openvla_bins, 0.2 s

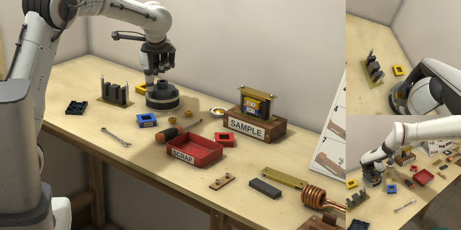R -71 -97 1845, 0 90 44, 2 -44 90, 9, tips 22 45 176, 22 88 178, 9 62 104, -14 57 92, -30 56 83. Base. Camera 799, 1 -90 -43

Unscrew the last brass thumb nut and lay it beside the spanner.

128 128 129 128 84 106 0 128 130 127 128 126 128 128 129 126 128 128 126 128 129 126 128 128 128
